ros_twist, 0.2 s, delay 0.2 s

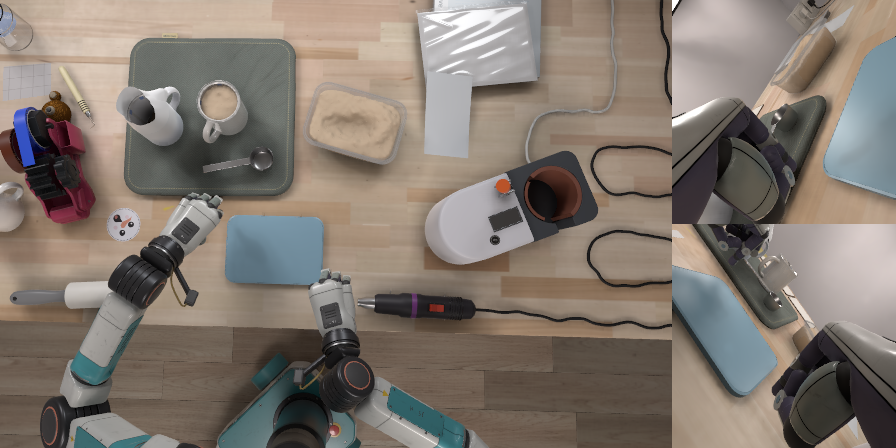R 384 268 956, 30 21 -93, 38 87 32, 0, tips 21 45 80, 18 50 119, 6 38 90, -9 32 78, -20 32 71. L 321 524 946, 33 21 -92, -94 -7 -35, 0, tips 21 -45 80, 18 -50 119, 6 -37 89, -9 -31 78, -20 -32 71. Camera 407 262 1957, 7 8 -99, 73 -69 0

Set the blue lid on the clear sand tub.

right_twist: {linear: {x: -0.004, y: 0.015, z: -0.068}, angular: {x: 0.00, y: 0.00, z: 0.00}}
right_gripper: {position: 0.000}
right_thumb: {thumb_x: 0.000, thumb_y: 0.000, thumb_z: 0.000}
right_index: {index_x: 0.000, index_y: 0.000, index_z: 0.000}
right_middle: {middle_x: 0.000, middle_y: 0.000, middle_z: 0.000}
right_ring: {ring_x: 0.000, ring_y: 0.000, ring_z: 0.000}
right_little: {little_x: 0.000, little_y: 0.000, little_z: 0.000}
left_twist: {linear: {x: 0.003, y: -0.012, z: -0.059}, angular: {x: 0.00, y: 0.00, z: 0.00}}
left_gripper: {position: 0.000}
left_thumb: {thumb_x: 0.000, thumb_y: 0.000, thumb_z: 0.000}
left_index: {index_x: 0.000, index_y: 0.000, index_z: 0.000}
left_middle: {middle_x: 0.000, middle_y: 0.000, middle_z: 0.000}
left_ring: {ring_x: 0.000, ring_y: 0.000, ring_z: 0.000}
left_little: {little_x: 0.000, little_y: 0.000, little_z: 0.000}
